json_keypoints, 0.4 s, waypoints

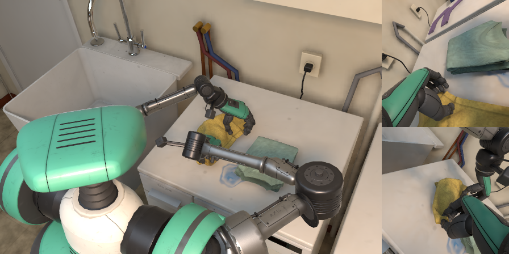R 434 -2 903, 1 0 -100, 97 26 0, 0, tips 16 48 121, 19 60 126, 4 55 124, -12 53 122, -28 55 109. L 614 -38 882, 0 0 -100, -47 88 0, 36, tips 15 -22 124, 21 -73 125, 4 -73 125, -12 -73 122, -28 -75 109. Base. Camera -197 -417 1831, 57 40 -71, 50 -86 -9
{"right": {"points": [433.6, -1.6, 1022.5, 424.7, -4.5, 902.5, 444.0, 0.7, 902.6], "thumb": [16.4, 47.7, 120.6], "index": [19.2, 60.4, 125.5], "middle": [4.3, 54.5, 123.7], "ring": [-12.3, 52.8, 121.7], "little": [-27.6, 54.5, 109.4]}, "left": {"points": [613.9, -37.6, 1002.2, 601.0, -13.4, 882.1, 627.0, -62.8, 882.3], "thumb": [15.0, -21.8, 123.9], "index": [20.6, -72.6, 125.0], "middle": [4.4, -72.5, 125.1], "ring": [-12.3, -73.0, 121.5], "little": [-28.0, -74.8, 109.4]}, "base": [0.0, 0.0, 0.000]}

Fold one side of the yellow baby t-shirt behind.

{"right": {"points": [433.5, -1.3, 1022.6, 424.6, -4.2, 902.6, 443.9, 1.0, 902.6], "thumb": [18.8, 69.4, 108.6], "index": [19.5, 40.0, 117.4], "middle": [4.8, 48.6, 120.7], "ring": [-12.3, 52.7, 121.7], "little": [-27.5, 54.5, 109.4]}, "left": {"points": [614.4, -37.0, 991.8, 601.3, -12.5, 871.8, 627.6, -62.2, 871.9], "thumb": [15.2, -21.4, 123.8], "index": [20.7, -72.6, 125.1], "middle": [4.4, -73.0, 125.2], "ring": [-13.0, -73.2, 121.5], "little": [-27.9, -74.6, 109.4]}}
